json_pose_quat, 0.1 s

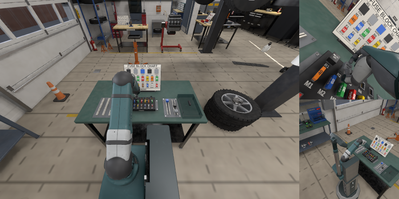R 73 -646 76, 0 0 -100, 0 -100 0, 13, tips 17 27 107, 18 65 108, 7 45 63. Base. Head -90 47. Camera -60 94 817, 0 -69 -73, -100 0 0
{"arm": {"position": [0.073, -0.646, 0.076], "rotation": [0.002, 1.000, -0.002, 0.000], "gripper": 0.013, "thumb": [0.017, 0.027, 0.107], "index": [0.018, 0.065, 0.108], "middle": [0.007, 0.045, 0.063]}, "base": [0.000, 0.000, 0.000], "head": [-1.570, 0.814]}

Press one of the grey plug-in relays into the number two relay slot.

{"arm": {"position": [0.073, -0.645, 0.063], "rotation": [-0.001, 1.000, -0.002, 0.000], "gripper": 0.000, "thumb": [0.020, 0.056, 0.089], "index": [0.024, 0.036, 0.087]}}
